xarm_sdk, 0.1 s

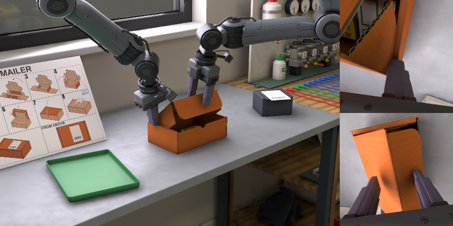R 293 -17 151, 20 5 -98, -95 -25 -20, 59. L 327 132 87, 25 -19 -95, -19 95 -24, 0. Base. Camera -1128 787 659, 85 -42 -32, -44 -90 -1
right.set_servo_cartesian([293.4, -16.6, 151.5, -168.2, 0.0, -75.4])
right.set_gripper_position(529)
left.set_servo_cartesian([327.2, 132.2, 87.0, -165.8, 11.9, -165.7])
left.set_gripper_position(0)
base.move(0.0, 0.0, 0.0)

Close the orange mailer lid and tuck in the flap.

right.set_servo_cartesian([297.3, -15.4, 131.5, -168.1, 0.1, -75.4])
right.set_gripper_position(527)
left.set_servo_cartesian([327.2, 134.5, 81.0, -166.2, 12.1, -165.7])
left.set_gripper_position(4)
base.move(0.2, 0.0, 0.0)
